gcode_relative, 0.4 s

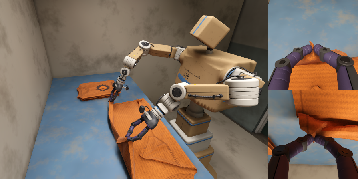R 600 -221 75, 47 0 -88, -1 100 0, 0, tips 0 -7 146, 0 10 147. L 614 246 169, 79 1 -61, 1 -100 -1, 0, tips 0 8 147, 0 -8 148. Base. Camera 774 695 662, -32 -82 -47, -94 34 4

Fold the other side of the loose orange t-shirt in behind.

T1 G91 G1 X-12.1 Y-0.3 Z-0.4 A0.0 B-2.1 C0.0 S0.0
T2 G91 G1 X-35.7 Y-0.8 Z-3.7 A0.0 B-2.6 C0.0 S0.0
